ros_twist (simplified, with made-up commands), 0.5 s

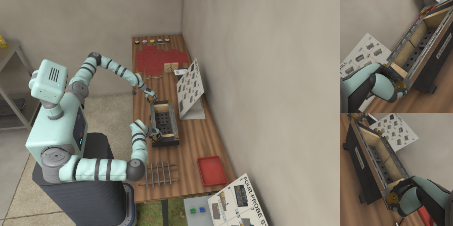R 443 67 992, 1 0 -100, 92 38 0, 13, tips 7 27 103, 22 55 105, 0 49 103. L 447 407 994, 0 0 -100, -98 22 0, 16, tips 18 -24 104, 19 -54 106, 2 -52 104. Base. Camera 428 -725 2026, 9 69 -72, 99 -13 0

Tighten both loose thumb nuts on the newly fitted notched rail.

right_twist: {linear: {x: 0.001, y: -0.002, z: 0.000}, angular: {x: 0.00, y: 0.01, z: -0.17}}
right_gripper: {position: 0.000}
right_thumb: {thumb_x: 0.003, thumb_y: 0.000, thumb_z: -0.001}
right_index: {index_x: 0.000, index_y: -0.004, index_z: -0.002}
right_middle: {middle_x: 0.000, middle_y: 0.001, middle_z: 0.002}
left_twist: {linear: {x: 0.000, y: -0.002, z: 0.000}, angular: {x: 0.00, y: 0.01, z: -0.17}}
left_gripper: {position: 0.000}
left_thumb: {thumb_x: -0.005, thumb_y: 0.000, thumb_z: 0.001}
left_index: {index_x: 0.002, index_y: -0.005, index_z: 0.005}
left_middle: {middle_x: 0.000, middle_y: 0.004, middle_z: -0.002}
cmd_vel: {linear: {x: 0.000, y: 0.000}, angular: {z: 0.000}}
